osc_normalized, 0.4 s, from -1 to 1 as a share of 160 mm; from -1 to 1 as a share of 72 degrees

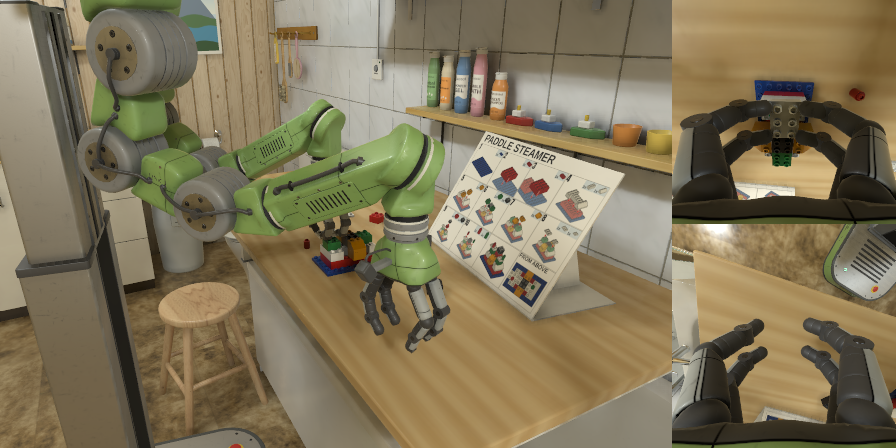R 393 -429 955, 0 0 -100, -47 88 0, 42, tips 19 -29 147, 18 29 147, -18 29 146, -18 -29 146. L 398 -8 936, 1 -1 -100, -13 99 -1, 26, tips 18 22 130, 18 -20 129, -18 -20 130, -18 21 130. Base. Camera 132 -988 1360, 26 89 -36, 96 -29 -2

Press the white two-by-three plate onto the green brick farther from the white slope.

[0.000, 0.000, 0.000, 0.000, 0.000, 0.000, 0.33, 0.000, 0.000, 0.000, 0.000, 0.000, 0.000, 0.000, 0.000, 0.000, 0.000, 0.000, 0.000, 0.005, -0.008, -0.059, 0.014, 0.009, 0.001, 0.82, 0.000, 0.000, 0.000, 0.000, 0.000, 0.000, 0.000, 0.000, 0.000, 0.000, 0.000, 0.000, 0.000, 0.000, 0.000]
